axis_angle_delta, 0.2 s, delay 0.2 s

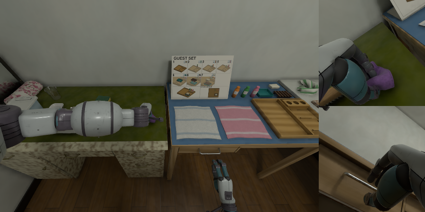R 468 -312 659, 97 1 -23, 23 -1 97, 26, tips 22 34 153, 30 81 155, 6 81 155. L 733 74 755, 18 1 -98, -98 -4 -18, 21, tips 22 -37 153, 30 -78 155, 6 -78 154. Base. Head 0 46. Camera 214 0 1398, 70 0 -72, 0 -100 0

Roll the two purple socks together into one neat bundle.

right position: 0.0 0.0 0.0; gripper: 2.6; thumb: 0.0 0.0 -0.1; index: 0.0 -0.1 0.0
left position: 0.7 0.2 -0.1; rotation: -0.02 1.00 -0.02 4.2; gripper: 0.8; thumb: 0.0 -0.7 0.0; index: 0.0 0.7 0.0; middle: 0.0 0.7 0.0
